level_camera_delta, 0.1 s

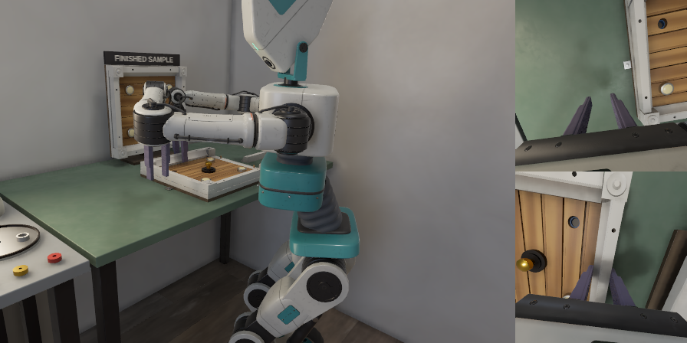R -296 430 1490, 5 100 5, -79 1 62, 37. L -297 381 1122, 0 100 1, 65 0 76, 45. Base. Camera 476, 2 30 95, 100 -6 0

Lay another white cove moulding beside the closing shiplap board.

R500505500500500500490 L500500500 B500500500
